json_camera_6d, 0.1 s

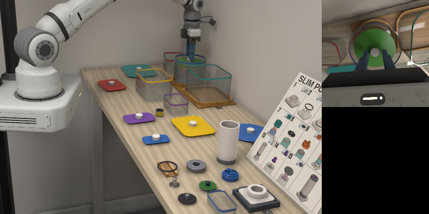R 126 -224 1957, -4 92 38, 23 38 -90, 35. Base. Camera 671, 4 -92 -38
{"arm": {"position": [0.126, -0.224, 1.957], "rotation": [0.972, -0.056, 0.227, 0.231, 0.380, -0.896], "gripper": 0.035}, "base": [0.000, 0.000, 0.000]}

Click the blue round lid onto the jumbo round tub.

{"arm": {"position": [0.133, -0.239, 1.932], "rotation": [0.972, -0.054, 0.228, 0.232, 0.381, -0.895], "gripper": 0.035}, "base": [0.000, 0.000, 0.000]}
